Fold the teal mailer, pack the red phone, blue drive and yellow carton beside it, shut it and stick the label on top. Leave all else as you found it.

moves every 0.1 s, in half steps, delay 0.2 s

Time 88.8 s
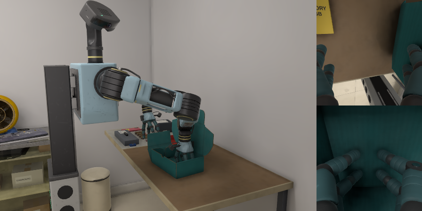C509 R531629557500600500449501586025t519479630i519520630m481519630r481480630e526541488 L489606617518593469547464420111t519565631i519429628m481432630r481566631e410524648

L526496450481500487500t500496500m500506501r500496500e516500501
L528498450479500488500t500496500i500504501m500506500r500495500e521504501
L529498451479502488500t500495500i500506501r500495500
L534500444482500490500m500505500r500496500
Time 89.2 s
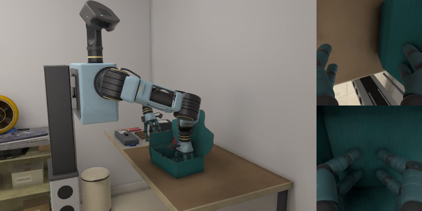C509 R531629557500600500449501586025t519479630i519520630m481519630r481480630e526541488 L492605609525588459544452424108t519559631i519435631m481438631r481559631e411525648

L544500428t500496500i500505500m500505500r500496500
L550510416t500496500i500504500m500505500r500496500
L554526411t500496500i500504500m500505500r500496500
L549548419t500496500i500504500m500505500r500496500
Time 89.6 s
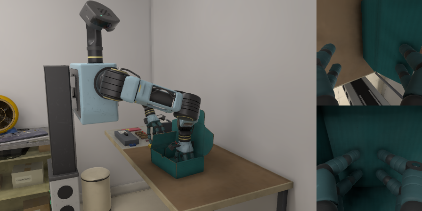C509 R531629557500600500449501586025t519479630i519520630m481519630r481480630e526541488 L498605599529582451542443429096t519553631i519441631m481444631r481553631e416526648

L539566435t500496500i500504500m500505500r500496500
L526566454508500503500t500496500i500504500m500505500r500496500
L515550474516500508500t500496500i500504500m500505500r500496500e561508483
L507534486523500512500t500496500i500504500m500505500r500496500e558492484
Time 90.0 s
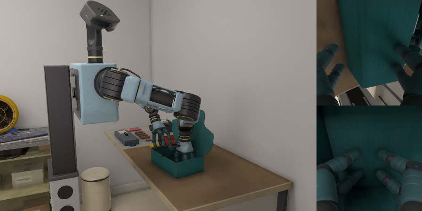C509 R531629557500600500449501586025t519479630i519520630m481519630r481480630e526541488 L506613587529582450542443429086t519548631i519445631m481449631r481548631e429531646

L504528495526500515500t500501500i500504500m500505500r500501500
L501526498526500515500i500504500m500505500
L500526500523500514500i500504500m500505500
L499520502520500511500i500504500m500505500
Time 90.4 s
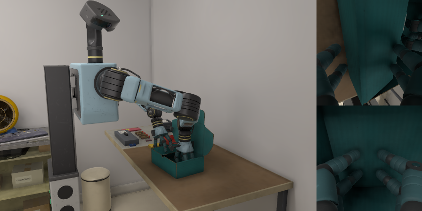C509 R531629557500600500449500586025t519479630i519520630m481519630r481480630e526541488 L507619585523589460545454423079t519545631i519449631m481455631r481546631e438531643

L499518502518500510500i500504500m500505500
L499514502516500510500i500504500m500505500
L499512502514500509500i500504500m500505500
L499510504512500508500i500504500m500505500
